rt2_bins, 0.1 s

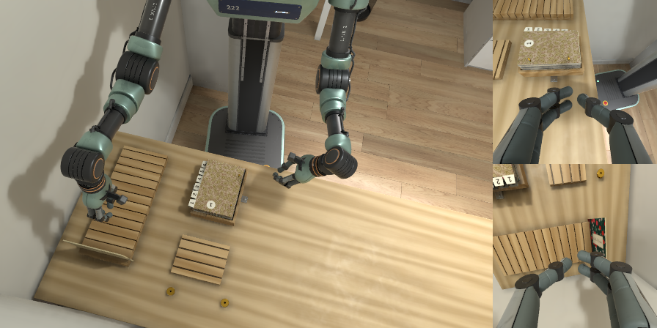R 669 -367 239, 11 -3 -99, 96 -25 11, 8, tips 0 -13 145, 12 12 146, -12 12 147. L 477 113 148, -16 -59 -79, -97 26 0, 6, tips 0 12 145, 12 -11 147, -12 -11 146. Base. Camera 972 -15 1245, -43 1 -90, -7 100 5

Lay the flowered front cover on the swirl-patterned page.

0 127 129 129 127 128 128 239 128 128 128 128 128 128 128 128 128 128 129 128 128 128 128 242 128 128 128 128 128 128 128 128 128 132 120 130
